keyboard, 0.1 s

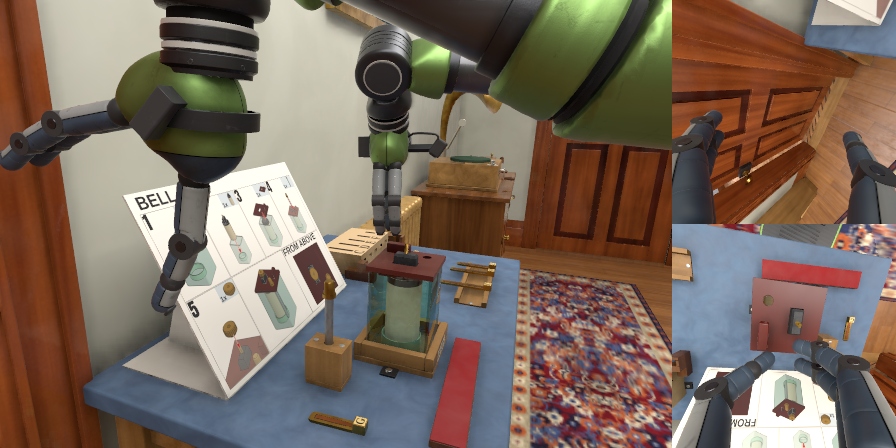R 84 170 650, 3 99 -10, -20 -9 -98, 20, tips 0 -19 145, 12 18 147, -12 18 146. L -178 87 316, -69 71 16, 69 71 -16, 126, tips 0 75 145, 12 -74 147, -12 -74 147. Base. Camera 378, 0 26 97, 100 -1 0

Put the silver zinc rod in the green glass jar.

R> a10 r2 s10 q7
